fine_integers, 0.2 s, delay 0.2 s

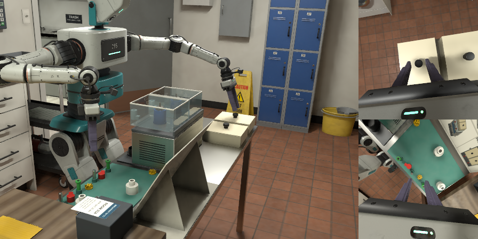R 308 -423 170, 0 1 -100, 65 -76 -1, 44. L 635 480 118, 34 -1 -94, -2 -100 0, 50. Base. Camera 1041 -1440 687, -34 88 -32, 93 37 3
30827,-42316,16956,-29378,-10803,-11,4361,63492,48043,11848,30890,-316,5484,4986,0,0,0

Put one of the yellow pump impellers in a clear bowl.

29815,-44690,9246,-27949,-14276,9,4361,63495,48055,11835,30901,-337,5502,4986,-12,-1,0
